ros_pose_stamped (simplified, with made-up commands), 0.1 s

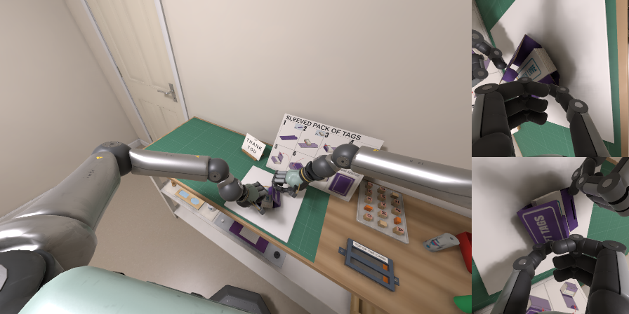R 570 -84 73, 11 49 -87, 21 84 50, 0, tips 0 0 145, 23 11 108, 0 12 109, -23 11 108. L 504 10 52, 41 -36 -84, -63 55 -55, 0, tips 0 2 147, 23 -11 108, 0 -12 109, -23 -11 108. Base. Camera 135 18 668, 70 15 -70, 21 -98 0
right_pose: {position: {x: 0.5698, y: -0.0839, z: 0.0729}, orientation: {x: 0.114, y: 0.959, z: 0.256, w: 0.026}}
right_gripper: {position: 0.0000}
right_thumb: {thumb_x: 0.0000, thumb_y: 0.0000, thumb_z: 0.1451}
right_index: {index_x: 0.0230, index_y: 0.0109, index_z: 0.1081}
right_middle: {middle_x: 0.0000, middle_y: 0.0115, middle_z: 0.1087}
right_ring: {ring_x: -0.0230, ring_y: 0.0108, ring_z: 0.1084}
left_pose: {position: {x: 0.5036, y: 0.0097, z: 0.0523}, orientation: {x: -0.394, y: 0.873, z: -0.261, w: 0.119}}
left_gripper: {position: 0.0000}
left_thumb: {thumb_x: 0.0000, thumb_y: 0.0025, thumb_z: 0.1465}
left_index: {index_x: 0.0230, index_y: -0.0108, index_z: 0.1085}
left_middle: {middle_x: 0.0000, middle_y: -0.0116, middle_z: 0.1086}
left_ring: {ring_x: -0.0230, ring_y: -0.0108, ring_z: 0.1085}
base: {forward: 0.0000, left: 0.0000, turn_left: 0.000}

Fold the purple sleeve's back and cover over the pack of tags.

right_pose: {position: {x: 0.5697, y: -0.0771, z: 0.0719}, orientation: {x: 0.125, y: 0.958, z: 0.255, w: 0.029}}
right_thumb: {thumb_x: 0.0000, thumb_y: 0.0008, thumb_z: 0.1443}
right_index: {index_x: 0.0230, index_y: 0.0107, index_z: 0.1083}
right_middle: {middle_x: 0.0000, middle_y: 0.0114, middle_z: 0.1087}
right_ring: {ring_x: -0.0230, ring_y: 0.0110, ring_z: 0.1088}
left_pose: {position: {x: 0.5034, y: 0.0115, z: 0.0453}, orientation: {x: -0.393, y: 0.875, z: -0.258, w: 0.118}}
left_gripper: {position: 0.0011}
left_thumb: {thumb_x: 0.0000, thumb_y: 0.0077, thumb_z: 0.1489}
left_index: {index_x: 0.0230, index_y: -0.0109, index_z: 0.1084}
left_middle: {middle_x: 0.0000, middle_y: -0.0115, middle_z: 0.1086}
left_ring: {ring_x: -0.0230, ring_y: -0.0109, ring_z: 0.1084}
